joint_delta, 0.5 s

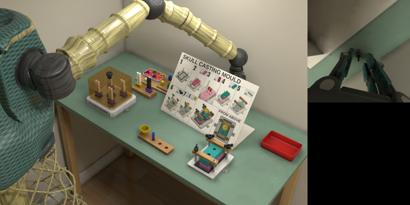R joints 102 8 -44 69 57 -53 7, 805 -644 60, 1 0 -100, 93 38 1, 34. Torso joints 756. Base. Camera -764 -1054 1230, 70 38 -60, 47 -88 0

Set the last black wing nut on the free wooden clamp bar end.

R482508511485500510499500 B500500500
